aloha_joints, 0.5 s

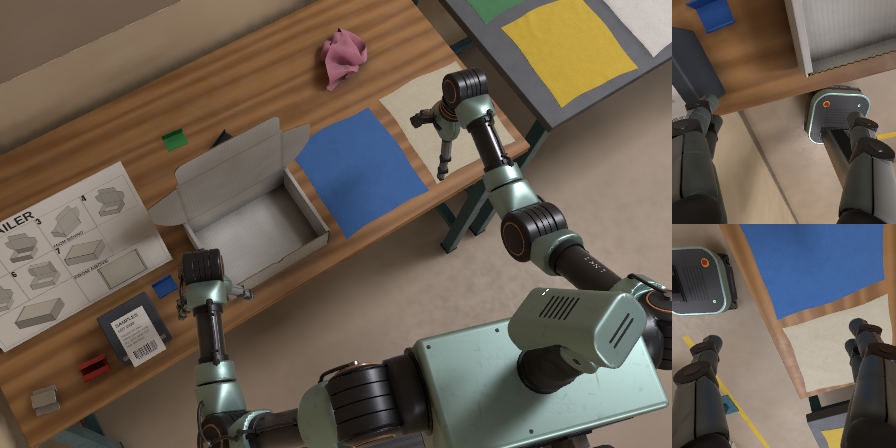R joints 48 -11 52 -1 -99 8, 639 -110 1016, 0 11 -99, 100 0 0, 126, tips 0 -75 146, 12 74 147, -12 74 147. L joints -1 39 97 39 -94 95, 413 435 931, 0 0 -100, 0 -100 0, 126, tips 0 75 145, 12 -74 147, -12 -74 147. Torso joints 865. Base. Camera -47 378 2476, 35 -15 -93, -25 -97 6
[-0.024, 0.686, 1.698, 0.689, -1.645, 1.652, 1.00, 0.000, 0.075, 0.145, 0.012, -0.074, 0.147, -0.012, -0.074, 0.147, 0.830, -0.189, 0.911, -0.021, -1.733, 0.131, 1.00, 0.000, -0.075, 0.146, 0.012, 0.074, 0.147, -0.012, 0.074, 0.147, 0.865, 0.000, 0.000, 0.000]

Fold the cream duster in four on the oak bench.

[0.003, 0.658, 1.693, 0.664, -1.671, 1.611, 0.88, 0.000, 0.063, 0.145, 0.012, -0.062, 0.147, -0.012, -0.062, 0.147, 0.827, -0.189, 0.920, -0.021, -1.738, 0.129, 0.87, 0.000, -0.063, 0.146, 0.012, 0.061, 0.147, -0.012, 0.061, 0.147, 0.865, 0.000, 0.000, 0.000]
